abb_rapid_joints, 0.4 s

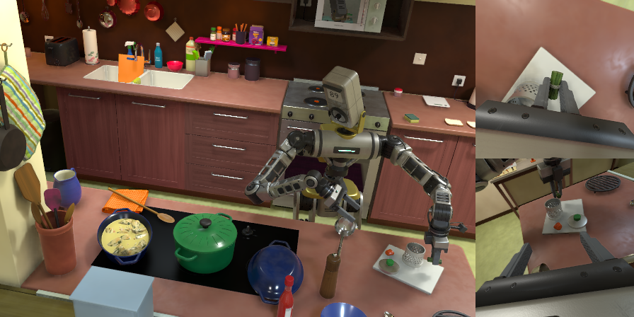R joints 41 38 -37 126 -112 62 -1, 425 -18 152, 38 80 -47, 91 -42 0, 90. L joints 78 26 -62 56 -119 104 103, 591 260 71, 3 13 -99, 98 -19 0, 19. Torso joints 430. Base. Camera 1884 -538 1131, -89 3 -46, 0 100 6
T_ROB_R: MoveAbsJ [40.8,37.7,-36.9,126.5,-112.5,61.7,-1.4], vmax, fine, tool0;
T_ROB_R: g_MoveTo 90.0;
T_ROB_L: MoveAbsJ [78.2,26.1,-62.1,56.3,-119.4,103.9,102.7], vmax, fine, tool0;
T_ROB_L: g_MoveTo 18.9;
Set_torso [430.3];
Set_base [0.0,0.0,0.0];

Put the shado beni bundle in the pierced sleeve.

T_ROB_R: MoveAbsJ [40.9,37.7,-36.8,126.5,-112.4,61.8,-1.4], vmax, fine, tool0;
T_ROB_L: MoveAbsJ [83.1,31.9,-67.1,70.7,-103.6,106.4,114.7], vmax, fine, tool0;
T_ROB_L: g_MoveTo 18.4;
Set_torso [429.5];
Set_base [0.1,0.0,0.0];
